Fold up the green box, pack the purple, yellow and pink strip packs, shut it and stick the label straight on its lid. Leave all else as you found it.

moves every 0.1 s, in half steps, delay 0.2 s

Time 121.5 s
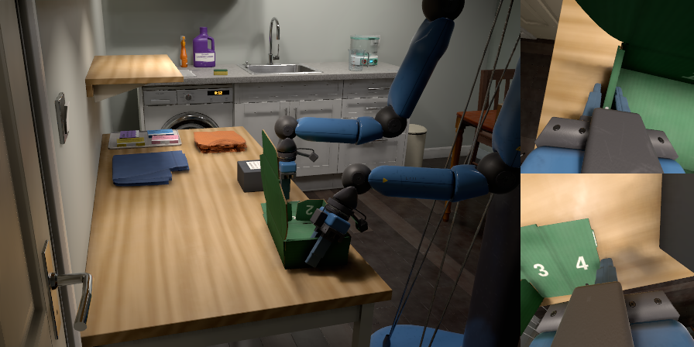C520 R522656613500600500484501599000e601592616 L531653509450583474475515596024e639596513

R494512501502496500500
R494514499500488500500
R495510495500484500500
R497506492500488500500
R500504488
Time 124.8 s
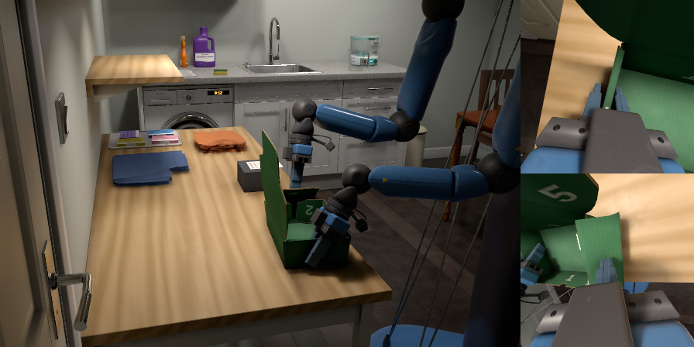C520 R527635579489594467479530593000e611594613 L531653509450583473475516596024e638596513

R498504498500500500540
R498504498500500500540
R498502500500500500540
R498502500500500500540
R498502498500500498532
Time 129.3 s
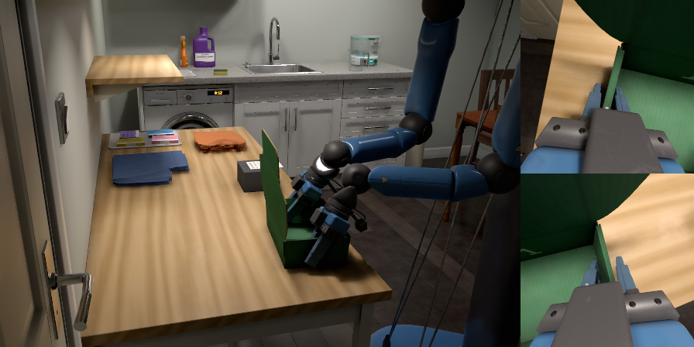C520 R520651570444582508493486599032e619596610 L531653509450583473475516596025e638596513

R497500506502502498495
hold
R495500503502502500495
hold
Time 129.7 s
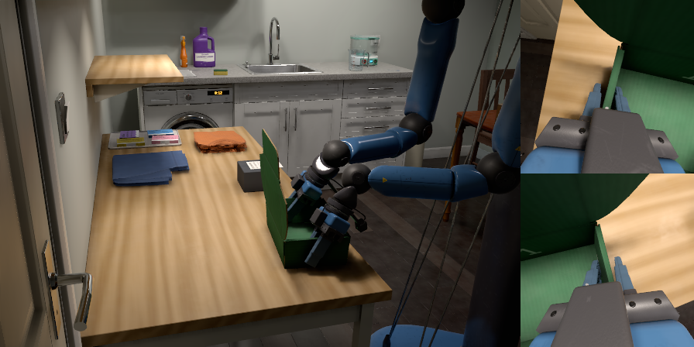C520 R520651570444583507493486599027e619596610 L531653509450583474475515596025e638596513

R495500503502502500495
R497506504
R498516502
R498522502504502501495
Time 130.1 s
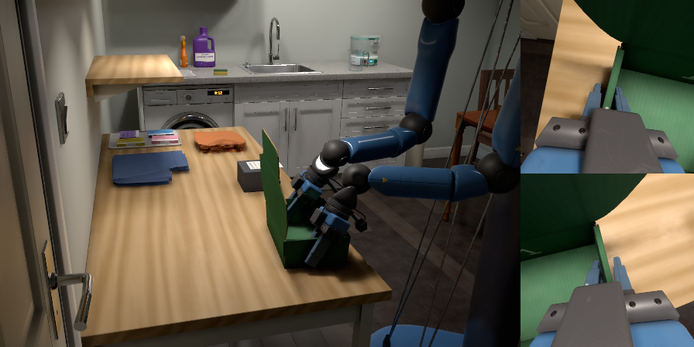C520 R520651570444583506492487599024e619596610 L531653509450583474475515596025e638596513

R498528502504502501495
R498536500
R498538500
R498538500504504499495
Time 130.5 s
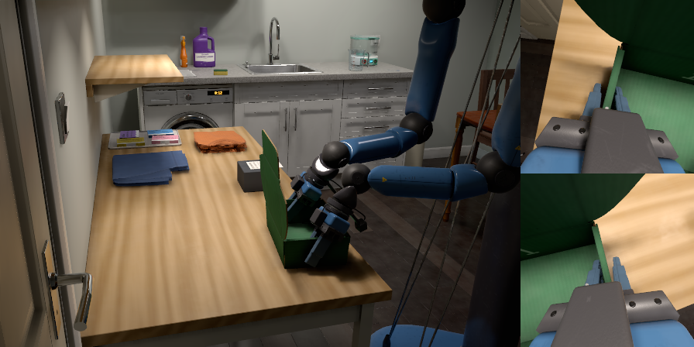C520 R520652571443582506492487599022e619595610 L531653509450583473475516595024e638595513

R498538498
R496538497504504501504
R496536497
hold
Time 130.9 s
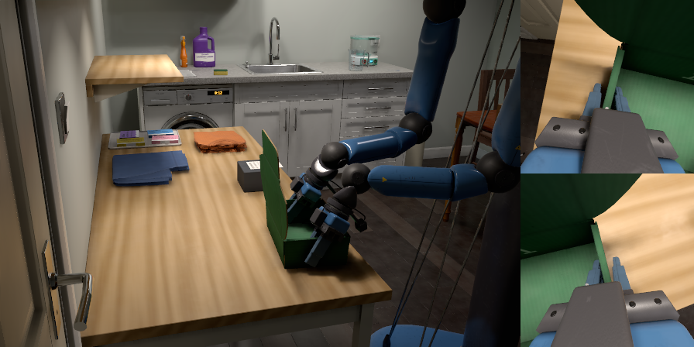C520 R520653571445583506492487599021e618595610 L531653509450583473475516595024e638595513

R496536497505502505500
hold
R496536497505504505510
hold
R496538497
hold
R494534497
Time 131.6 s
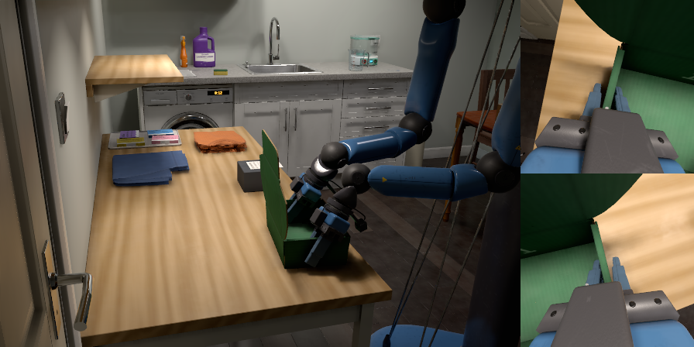C520 R520653571446584506491487599025e618595609 L531653509450583473475516595024e638595513

R494534497503504506492
R494534497
hold
hold
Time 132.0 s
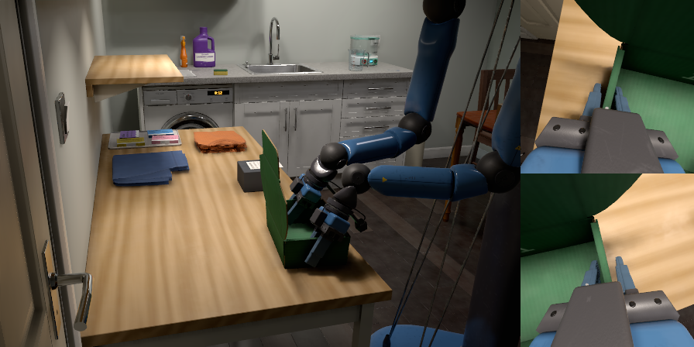C520 R521654571447584506490487599031e618595609 L531653509450583473475516595024e638595513

R494530497
R494524497
R494518497
R494512497
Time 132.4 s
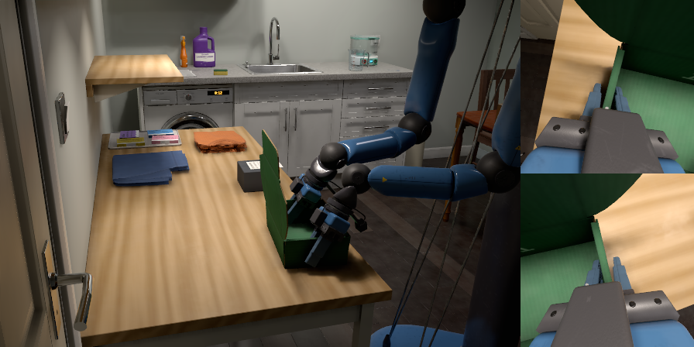C520 R521654571447584506490487599023e618595609 L531653509450582473475516595024e638595513

R494510497
hold
hold
R494506499
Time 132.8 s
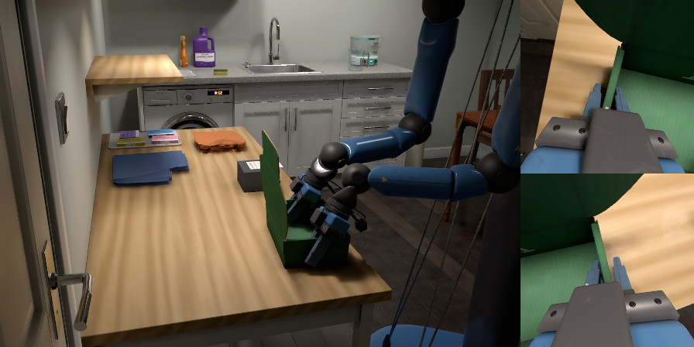C520 R521653571446584507491486599024e618596609 L531653509450582473475516595024e638596513

R494500499
R494504499
R496510499
R498520500
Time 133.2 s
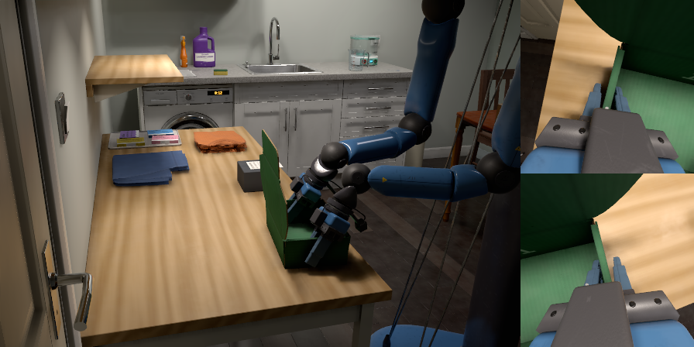C520 R520653571445583508492486599024e619596610 L531653509450582473474516595024e638596513

R498528500
R498534500
R498536500
R498536500
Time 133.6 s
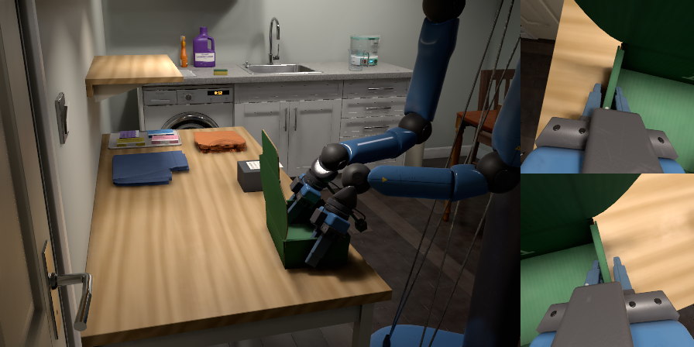C520 R520653571445583508492485599024e618595609 L531653509450582473474516595024e638595513

R496536499
hold
R496534501
hold
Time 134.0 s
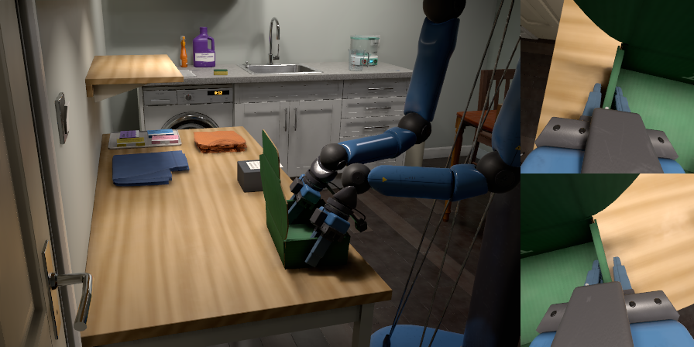C520 R520654571446584508492486599024e618595609 L531653509450582473474516595024e638595513

hold
R494504497500500500500 L494504497500500498500
hold
L492504497
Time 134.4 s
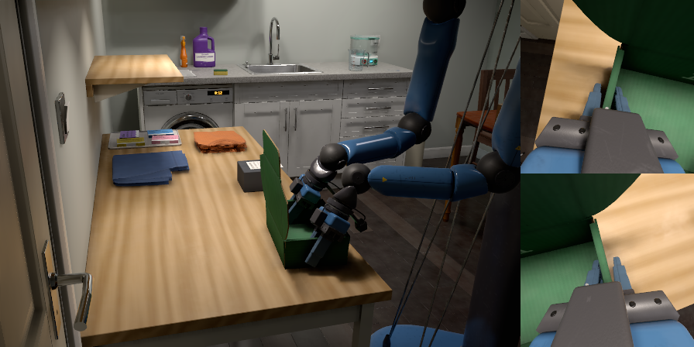C520 R521654571448585507491486599024e617595609 L531653509451583473474516595025e638595513

hold
hold
R494506513501500504500 L496504512499498504500
R488504527501500506500 L490502527499496504500
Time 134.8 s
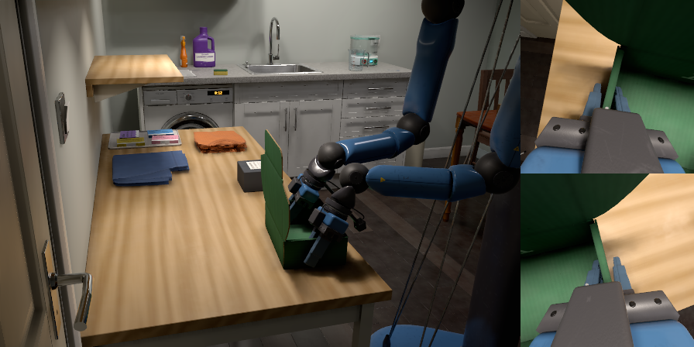C520 R520654570448585507491486599023e617595609 L530653509452583474475516596024e637596513

R481502548501500508500 L485502548499496504500
R475500563501500508500 L481502564499496504500
R472502571499498506500 L482502572499494504500
R474502573499496504500 L482502574500494502500
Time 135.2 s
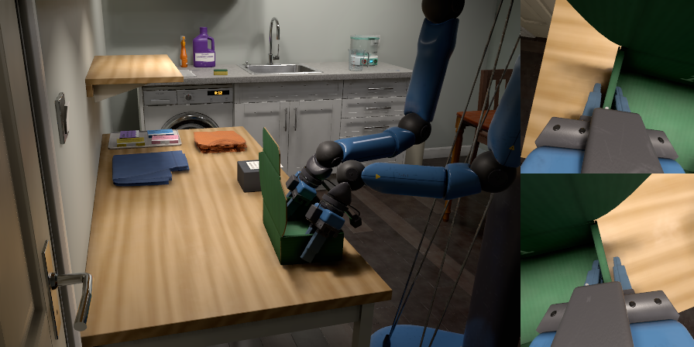C520 R517653577445583507491485598024e619596610 L528653516450583473473515595024e635595514

R476504573 L482504574
R476504571502498502500 L484504573498496500500
R476504569 L486504573498494500500
R477504567500498502500 L485504569
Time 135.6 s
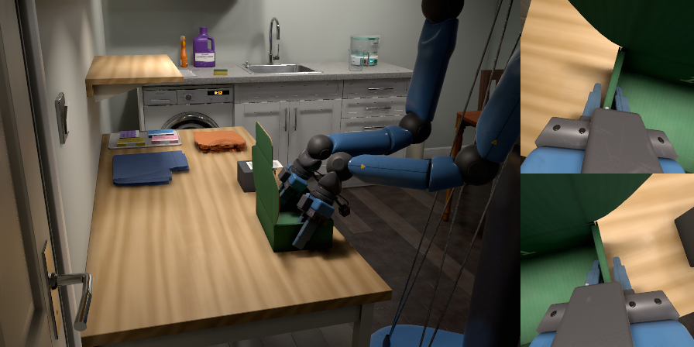C520 R512653593444582506489486598024e620596613 L524653532450582472470514594024e628593519

R481504552500498502500 L486504555
R485504536 L491504537500498500500
R491504519 L495504520
L499504506
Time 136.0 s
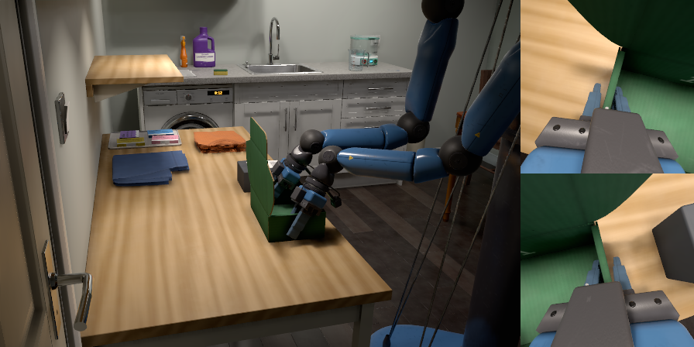C520 R507653605443582505487486598024e619596615 L521653544451582470468515594025e621590526

hold
hold
R500490500500500500540 L500496502498498502511
R500472500500500500540 L500486502
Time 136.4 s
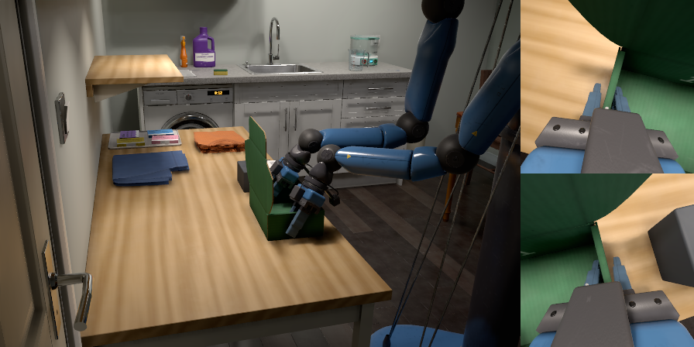C520 R507653607443582505487485598024e618596615 L521653546451582471468514594025e619589528

R498446500500500502540 L500466500
R500426500500502502540 L502452498
R506420503496506501540 L502446498
R509424511490514501540 L502446498
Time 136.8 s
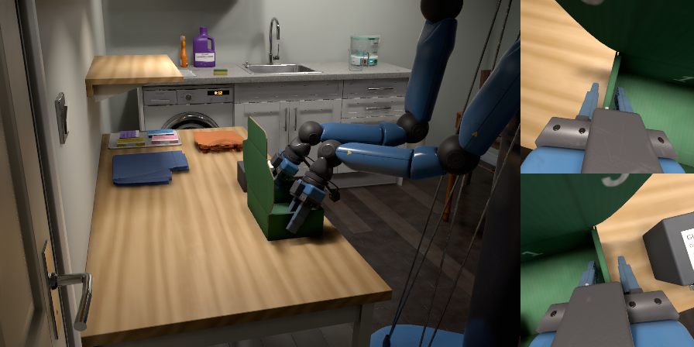C520 R507645607443582504487486598046e619596615 L521648546451582470467514593036e620590527

R513440526480532501500 L500446498500500498500
R519456537467548502500 L503448496
R528468548459560502500 L510452485500500498500
R531472553455566504500 L518456470500500498500
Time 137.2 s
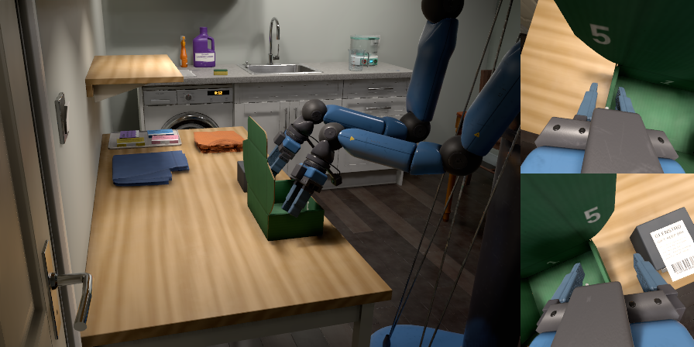C520 R509630611443582505504497600093e620596616 L521636546451582470467515593036e621590527

R531472553455568506500 L526458455503500496500
R531474553455568506500 L534460446
R531474555455568506500 L536462444503500496500
R531474555455568506500 L536462446503498496500
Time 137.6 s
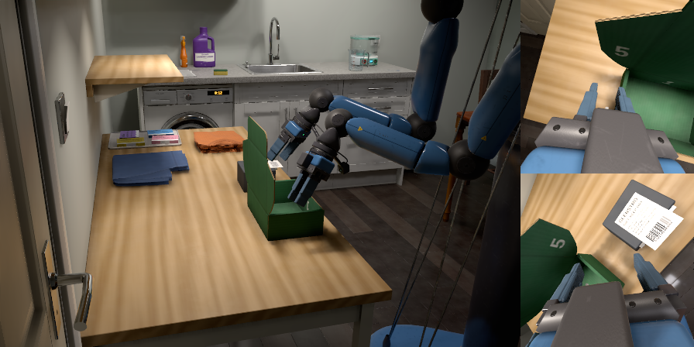C520 R516624622443582505550530581093e625596617 L526626539453584471468514594036e624592524

R531472555455568506500 L536460444502498498500
R531474555457568506500 L536460444
R531472555457568506500 L536460444
R531472553455568508500 L536460446
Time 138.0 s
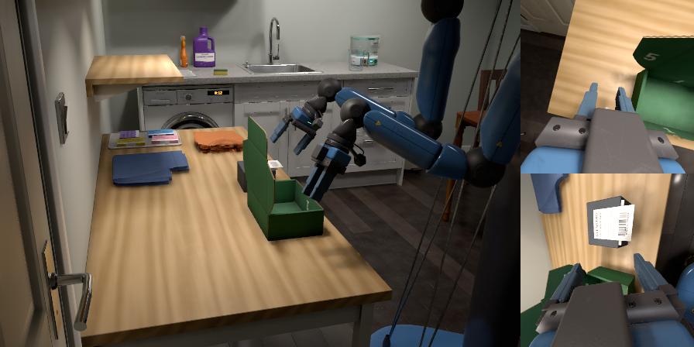C520 R522618634442581506578553532093e630596617 L534618526454585473468512594036e631594518

R533472553455568508500 L538460447
R531472555454568510500 L538460447
R531472555454568510500 L538460445498500502500
R531472553456566510500 L538460447
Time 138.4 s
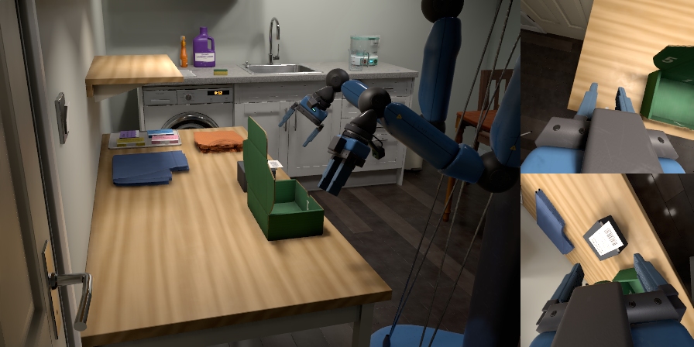C520 R529611646441581508576558470093e632596616 L542609515454585473468512594036e638595515

R531472553456566512500 L538460447498500502500
R531472555454566512500 L538458447496500501500
R529472554454566512500 L535460448495500503500
R529472554454566512500 L533464454
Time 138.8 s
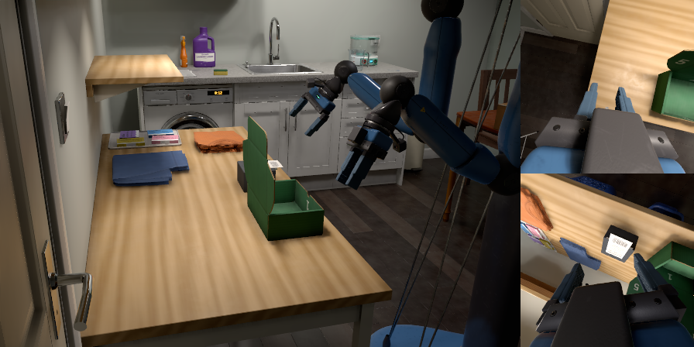C520 R536605658439579510543544421093e632596615 L551600503453584472468513594036e643596512

R529472552456564514500 L525474465498498502500
R528474548460558513500 L517482478498498502500
R521482535470544510500 L510492489
R513488522481528507500 L503498496
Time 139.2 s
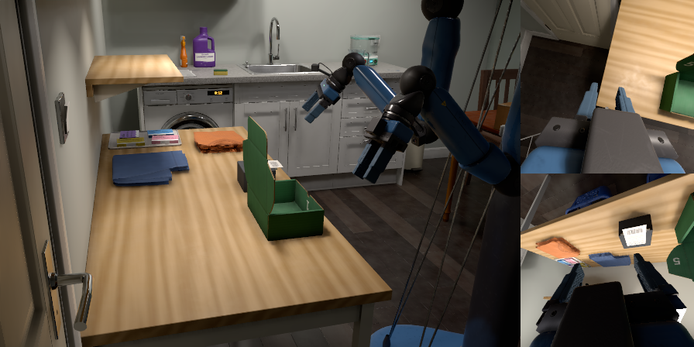C520 R543599670437577513495513401093e630596616 L557593494451582471467514593036e646596511

R507494511490514503500
hold
hold
hold
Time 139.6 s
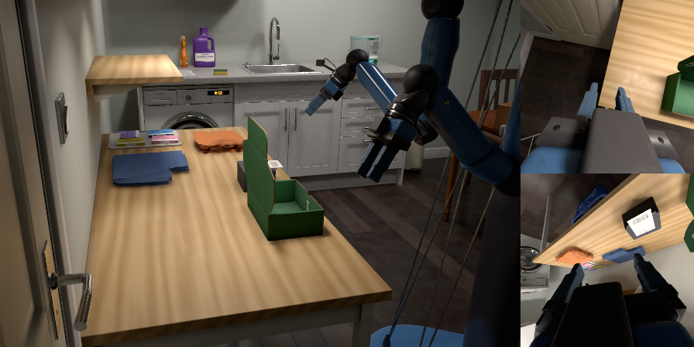C520 R545597674437576515477500403093e629596618 L558592493451582470467514593036e647596511

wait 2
R502498502
L500498500
R502498500
hold
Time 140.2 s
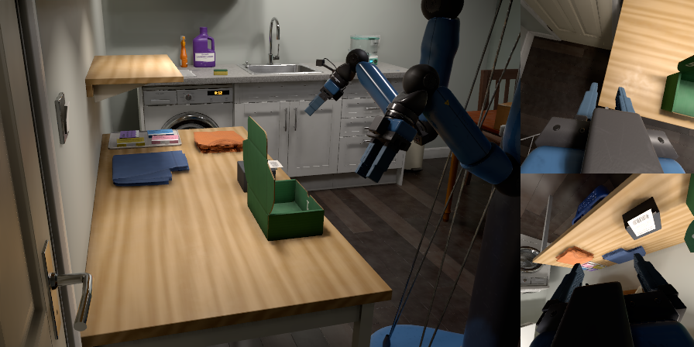C520 R545597674437576515477500403093e628596618 L558592493451582470467514593036e647596511

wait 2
R500506500 L502506500
R500518500e500518498 L502518500e502518500
R500532500e500536500 L500532500e498536500
R500542500e500544500 L500542500e500544500
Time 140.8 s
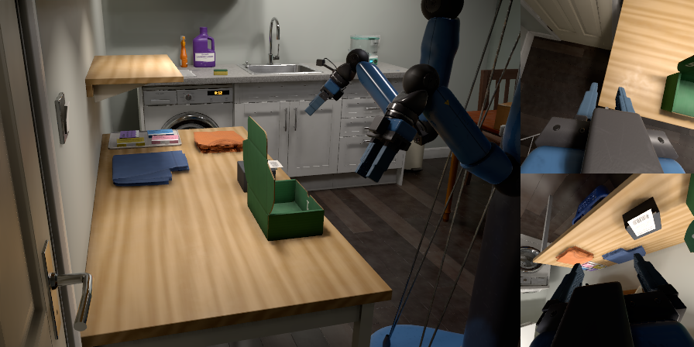C520 R545597674437576515477500403093e629596618 L558592493451582470467514593036e647596511

R500550502e505542495 L500550500e508542501
R500550500e505540495 L500550500e508542499
R500542500e502540498 L500542500e502540500
R500538500e500540500 L500538500e500540500
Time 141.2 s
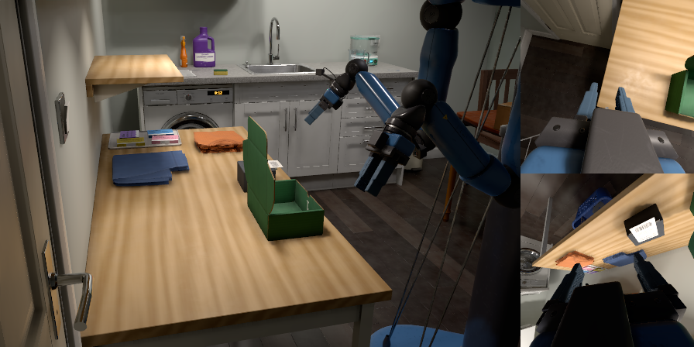C520 R545606674437576515477500403093e629605617 L558602493451582470467514593036e648605511

R500538500e500540500 L500540500e500540500
R500540500e500540498 L500540500e500540500
R500540500e502540498 L500538500e500540500
R502538500e500540500 L500536500e498540500
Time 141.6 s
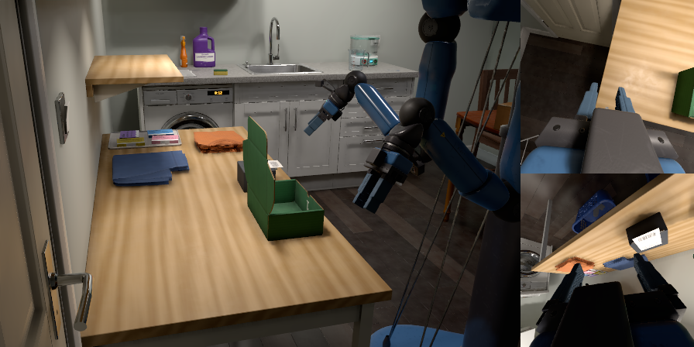C520 R545616674437576515477500403093e629614617 L558611493451582470467514593036e648614511

R502536500e500540500 L500536500e498540500
R500538500e500540500 L500538500e500540500
R500538500e500540500 L500538500e500540500
R500534500e498540502 L500534500e496540499
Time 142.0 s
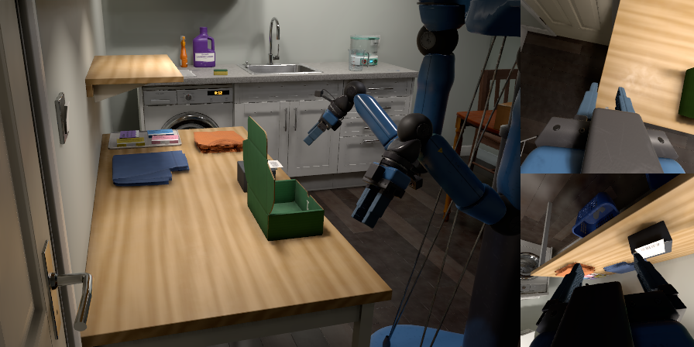C520 R546624674437576515477500403093e629622617 L558620493451582470467514593036e648622511

R500522500e495538505 L500524500e490538501
R500510500e495522505 Le492522501
hold
hold
